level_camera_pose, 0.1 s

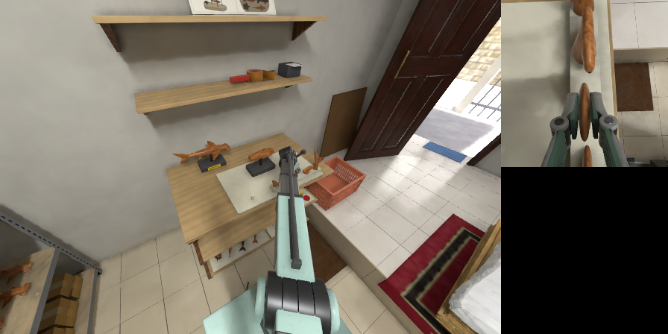R 318 765 823, 50 82 28, 49 0 -87, 12. Base. Camera 877, 0 67 74, 100 0 0
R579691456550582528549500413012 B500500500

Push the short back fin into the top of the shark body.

R576689458550582528549500413000
